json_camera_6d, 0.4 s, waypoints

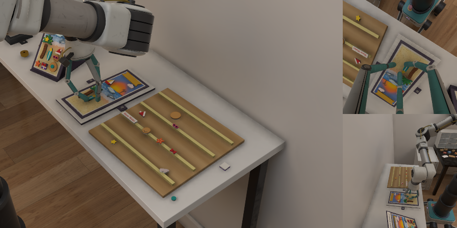R -232 -55 1442, 15 79 60, -64 -38 66, 27, tips 0 -19 199, 18 10 200, -17 9 199. Base. Camera 925, 0 -76 -65
{"arm": {"position": [-0.232, -0.055, 1.442], "rotation": [-0.752, 0.485, -0.447, -0.642, -0.385, 0.663], "gripper": 0.027, "thumb": [0.000, -0.019, 0.199], "index": [0.018, 0.010, 0.200], "middle": [-0.017, 0.009, 0.199]}, "base": [0.000, 0.000, 0.000]}

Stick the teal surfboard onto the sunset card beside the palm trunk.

{"arm": {"position": [-0.233, -0.049, 1.445], "rotation": [-0.752, 0.484, -0.447, -0.642, -0.385, 0.663], "gripper": 0.026, "thumb": [0.000, -0.020, 0.199], "index": [0.017, 0.010, 0.200], "middle": [-0.017, 0.009, 0.199]}, "base": [0.000, 0.000, 0.000]}
